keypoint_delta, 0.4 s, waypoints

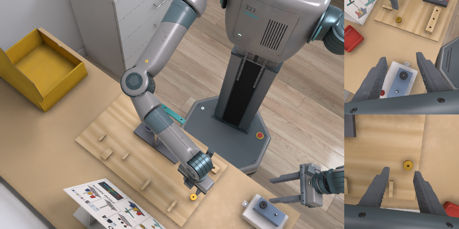R 109 1278 356, 0 100 2, 73 1 -68, 48. L 378 1143 306, -57 82 9, 14 0 99, 58. Camera 1403, 2 89 46, 100 -2 0

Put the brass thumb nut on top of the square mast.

R509570487501500497500499496 L500500500500500500500500500
